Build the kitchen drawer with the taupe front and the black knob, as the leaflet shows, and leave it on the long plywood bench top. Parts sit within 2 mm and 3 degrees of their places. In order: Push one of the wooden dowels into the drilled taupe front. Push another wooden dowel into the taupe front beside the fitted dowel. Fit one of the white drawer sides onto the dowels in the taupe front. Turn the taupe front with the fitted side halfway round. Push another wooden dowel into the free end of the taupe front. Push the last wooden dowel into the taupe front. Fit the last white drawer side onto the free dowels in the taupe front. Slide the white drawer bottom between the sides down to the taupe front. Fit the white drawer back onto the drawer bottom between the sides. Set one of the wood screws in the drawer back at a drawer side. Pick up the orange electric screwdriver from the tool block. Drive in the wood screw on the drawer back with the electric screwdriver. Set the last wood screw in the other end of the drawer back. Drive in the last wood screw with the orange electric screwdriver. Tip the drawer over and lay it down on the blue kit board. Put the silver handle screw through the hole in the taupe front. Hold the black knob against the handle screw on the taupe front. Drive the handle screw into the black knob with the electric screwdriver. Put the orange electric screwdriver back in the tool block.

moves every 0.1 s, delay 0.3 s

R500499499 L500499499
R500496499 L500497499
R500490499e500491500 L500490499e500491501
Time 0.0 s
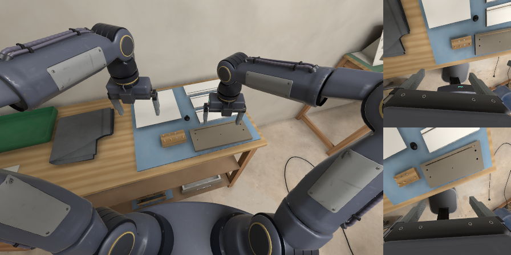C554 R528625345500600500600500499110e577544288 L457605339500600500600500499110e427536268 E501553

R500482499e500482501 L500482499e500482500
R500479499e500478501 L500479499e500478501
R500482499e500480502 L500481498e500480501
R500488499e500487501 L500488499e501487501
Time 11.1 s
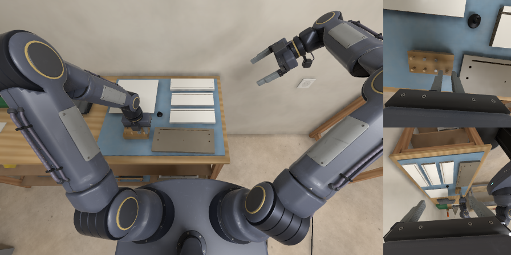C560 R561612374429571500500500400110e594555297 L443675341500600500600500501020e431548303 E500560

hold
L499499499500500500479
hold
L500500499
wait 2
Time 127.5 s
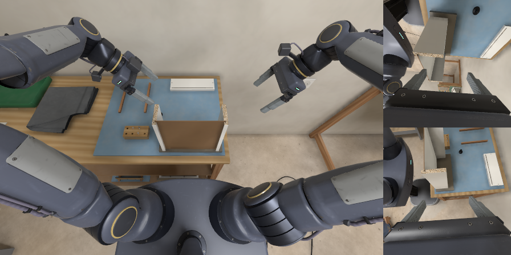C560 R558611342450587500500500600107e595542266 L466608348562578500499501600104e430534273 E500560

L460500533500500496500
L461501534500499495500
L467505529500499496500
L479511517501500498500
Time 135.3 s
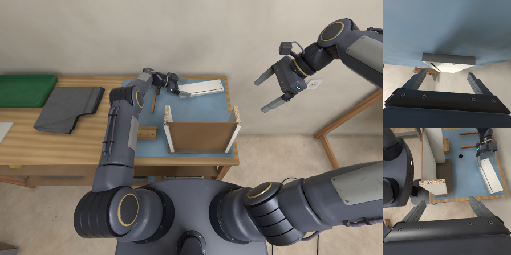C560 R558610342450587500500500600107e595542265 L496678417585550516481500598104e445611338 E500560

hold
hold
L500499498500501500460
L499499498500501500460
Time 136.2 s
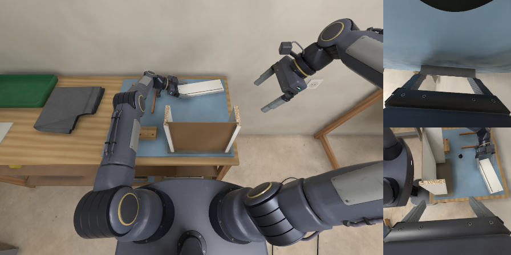C560 R558610342450587500500500600107e595542265 L495683417585550516482500598104e445617337 E500560

L500499498500500500490
L500499498500500500490
hold
hold
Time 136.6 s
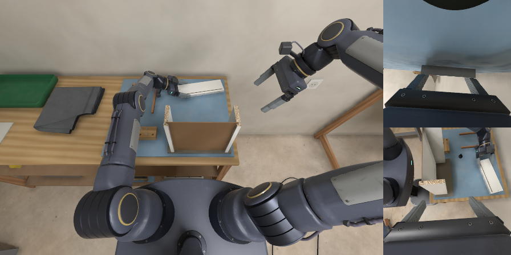C560 R558610342450587500500500600107e595542265 L495683417585550516482500598090e445617337 E500560

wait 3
L499480498
L497462495500501500500
L492454484501503500500e494447496
L486460469500505499500e491444492
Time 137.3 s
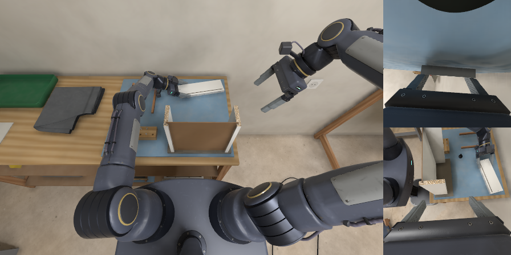C560 R558610342450587500500500600107e595542265 L496683417585550516482500598090e445617338 E500560

L483460462500506499500e486444487
L482463460500506499500e485451484
L482462460500507499500
L482462460500507499500
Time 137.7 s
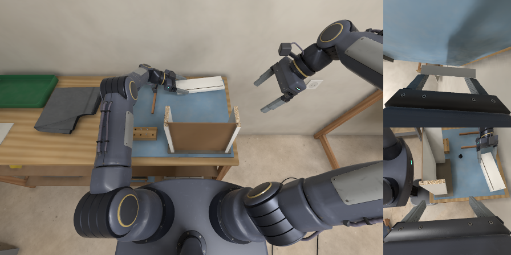C560 R558611342450587500500500600107e595542265 L492668410585551513485499599090e443596336 E500560

L482463461500506499500
L483466463500506499500
L489478476
L496491491
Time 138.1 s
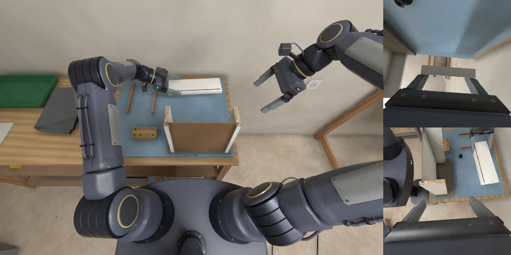C560 R558611342450586500500500600107e595542265 L485652393586551505494499600090e437575327 E500560

hold
hold
B500499500
B499492501
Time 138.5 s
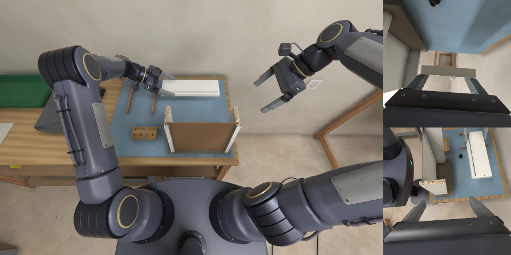C560 R558611342450587500500500600107e595542266 L480643384586551501500499600090e434565321 E500560

B497481501
L502498498500500499500 B496475501
L504498498 B497480501
hold
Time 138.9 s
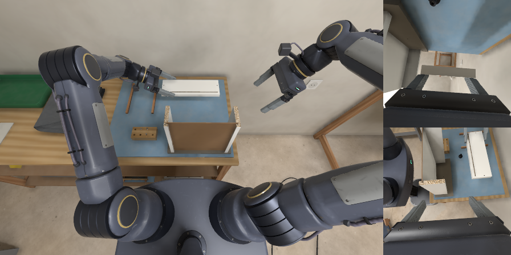C560 R559611342450587500500500600107e596542265 L481643384586550500500500600090e435565321 E500560

hold
L495499500500500498500
hold
L502498498
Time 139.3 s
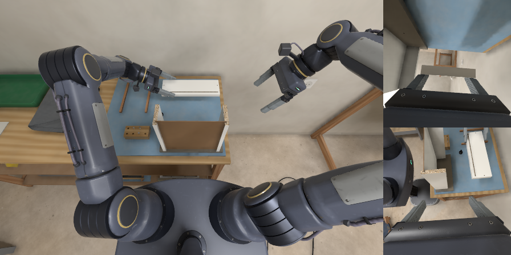C560 R558611342449586500500500600107e593542266 L480643384586551500500500600090e432565321 E500560

hold
hold
hold
L499490499
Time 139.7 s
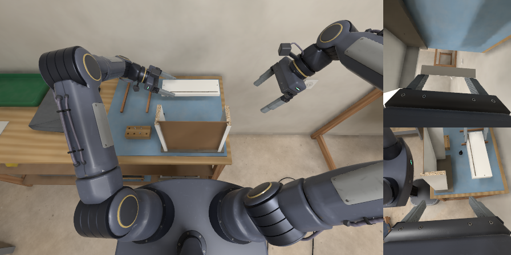C560 R558611342450587500500500600107e595542265 L481643384587550500500500600090e433566321 E500560

L500480499501500498500
L501473498504502492500
L501471497506504485500
L499472497508504482500
